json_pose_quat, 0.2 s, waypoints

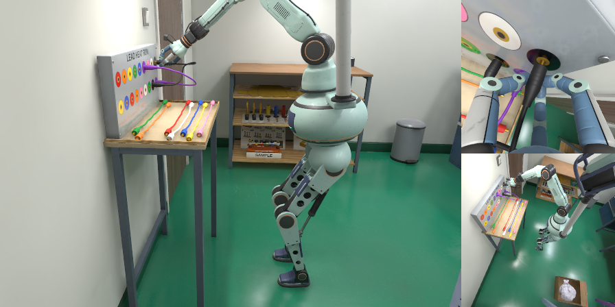R 687 -247 1026, 75 -7 -66, 0 -100 10, 10, tips 0 -21 146, 10 8 143, 0 5 143. Base. Camera 273 1530 1245, 4 -93 -36, -100 -4 1
{"arm": {"position": [0.687, -0.247, 1.026], "rotation": [0.045, 0.910, 0.019, 0.411], "gripper": 0.010, "thumb": [0.000, -0.021, 0.146], "index": [0.010, 0.008, 0.143], "middle": [0.000, 0.005, 0.143]}, "base": [0.000, 0.000, 0.000]}

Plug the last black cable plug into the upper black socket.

{"arm": {"position": [0.687, -0.243, 1.031], "rotation": [0.043, 0.908, 0.017, 0.416], "gripper": 0.001, "thumb": [0.000, -0.020, 0.146], "index": [0.009, 0.008, 0.143], "middle": [0.001, 0.005, 0.143]}}
